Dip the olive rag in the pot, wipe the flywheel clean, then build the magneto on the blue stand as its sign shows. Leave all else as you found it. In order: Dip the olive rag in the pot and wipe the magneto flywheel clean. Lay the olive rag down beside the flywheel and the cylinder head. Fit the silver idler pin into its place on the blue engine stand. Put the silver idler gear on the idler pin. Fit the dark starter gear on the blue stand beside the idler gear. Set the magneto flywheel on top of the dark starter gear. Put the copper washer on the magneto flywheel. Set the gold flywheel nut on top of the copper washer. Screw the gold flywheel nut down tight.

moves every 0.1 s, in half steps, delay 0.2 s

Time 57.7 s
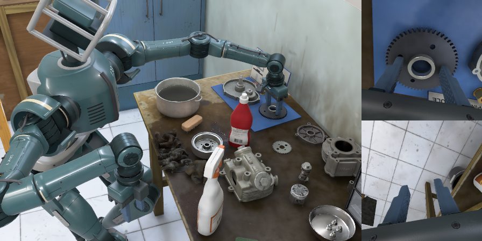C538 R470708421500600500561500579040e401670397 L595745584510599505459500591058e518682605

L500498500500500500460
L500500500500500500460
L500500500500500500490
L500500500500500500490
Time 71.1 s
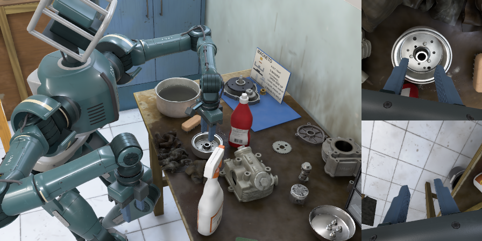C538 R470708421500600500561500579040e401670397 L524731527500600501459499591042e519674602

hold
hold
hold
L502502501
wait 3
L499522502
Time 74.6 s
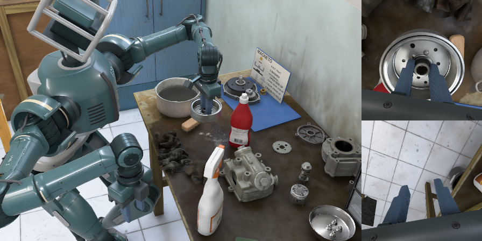C538 R470708421500600500561500579040e401670397 L522713541500600500459500591024e514668613

L520496604e439526580
L534496601e443524566
L545494598500500500500e449518551
L555492592e456510539
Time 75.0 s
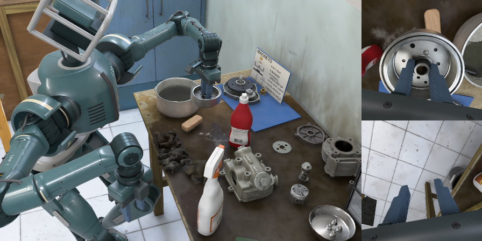C538 R470708421500600500561500579040e401670397 L525714564500600500459500591024e501673632

L562492589
L564492588
L564490588
L564492588
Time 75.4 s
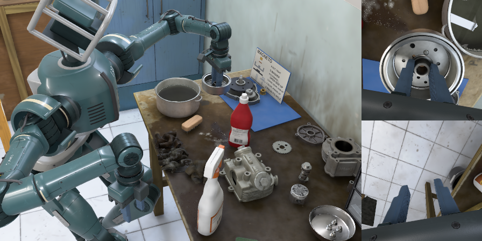C538 R470708421500600500561500579040e401670397 L537713584499600500459500591024e492676641

L565494587
L565500587
L564504586499500497500
L560510584
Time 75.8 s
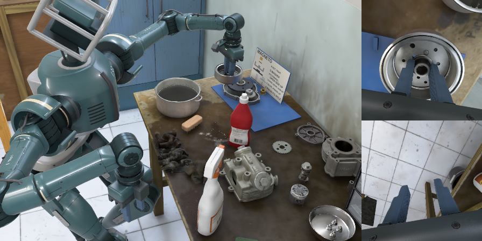C538 R470708421500600500561500579040e401670397 L551714602499600500459500591024e490677643

L557514577
L543516557
L528514535
L514506515
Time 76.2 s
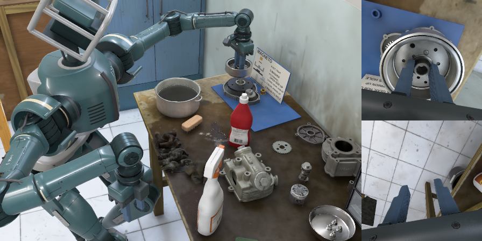C538 R470708421500600500561500579040e401670397 L563718620499600499459501591024e492677641

hold
hold
hold
hold
hold
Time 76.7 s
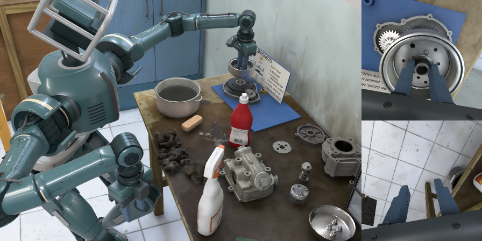C538 R470708421500600500561500579040e401670397 L566720623500600499459500591024e493678640

L499488497
hold
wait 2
L498504499
L498518499
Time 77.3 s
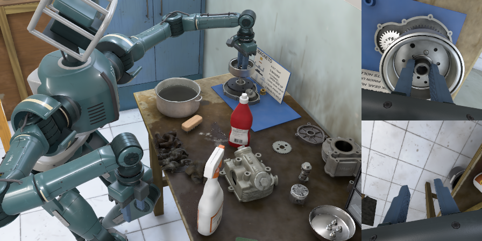C538 R470708421500600500561500579040e401670397 L566720623500600500459500591024e493678640

L498526499
L498524499e495500501
L498522499e496498502
L498520499
